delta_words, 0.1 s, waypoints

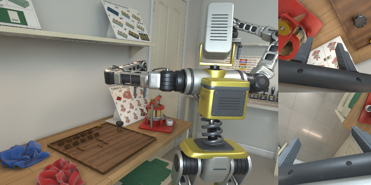R 578 4 1306, 0 100 0, -100 0 -7, 110. L 15 285 1301, 0 100 0, -99 0 -17, 50. Base. Camera 522, 1 20 98, 100 -4 0

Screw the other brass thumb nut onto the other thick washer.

R right 0 L left 82 down 42 near 4 ccw 16 close 1 B500500500
